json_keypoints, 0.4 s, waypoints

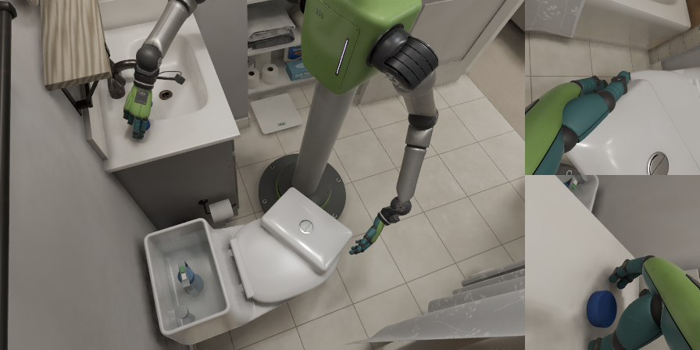R 660 -262 483, 32 -23 -92, 60 80 1, 80, tips 15 -2 124, 24 94 125, 6 93 125, -10 40 66, -22 40 59. L 213 415 144, 67 -63 -39, -35 -73 58, 17, tips 69 -87 86, 30 -116 117, 6 -123 124, -19 -117 118, -43 -99 102. Camera 759 495 1364, -31 -36 -88, -79 61 3
{"right": {"points": [621.0, -235.2, 593.0, 630.0, -302.6, 482.2, 689.6, -222.3, 483.3], "thumb": [15.0, -1.8, 124.5], "index": [23.6, 93.6, 125.2], "middle": [6.4, 92.8, 125.5], "ring": [-9.9, 40.4, 66.4], "little": [-21.7, 39.5, 59.2]}, "left": {"points": [133.4, 491.3, 191.6, 206.8, 401.7, 155.1, 220.0, 429.1, 133.6], "thumb": [68.6, -87.3, 86.3], "index": [29.7, -115.7, 117.3], "middle": [5.5, -123.4, 124.3], "ring": [-19.3, -116.5, 118.4], "little": [-42.7, -98.6, 102.1]}}

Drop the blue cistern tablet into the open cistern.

{"right": {"points": [621.1, -236.0, 589.9, 642.4, -286.9, 479.5, 677.3, -240.0, 480.0], "thumb": [16.0, 27.2, 123.9], "index": [22.5, 78.0, 126.3], "middle": [6.4, 79.1, 124.4], "ring": [-9.9, 40.4, 63.4], "little": [-20.7, 39.5, 56.2]}, "left": {"thumb": [68.7, -87.3, 86.2], "index": [29.6, -115.6, 117.3], "middle": [5.2, -123.2, 124.2], "ring": [-19.4, -116.7, 118.3], "little": [-42.8, -98.7, 102.1]}}
